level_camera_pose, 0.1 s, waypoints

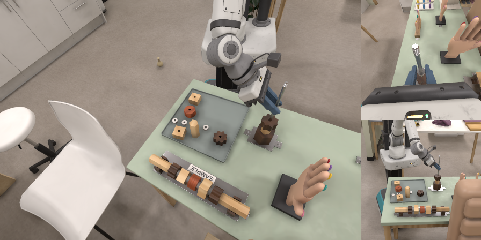R 209 464 342, 65 70 -29, -42 0 -91, 21. Camera 656, -12 82 57, 99 14 0
R552616335565570471458500409021

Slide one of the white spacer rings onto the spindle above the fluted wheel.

R552630336565570471458500409000
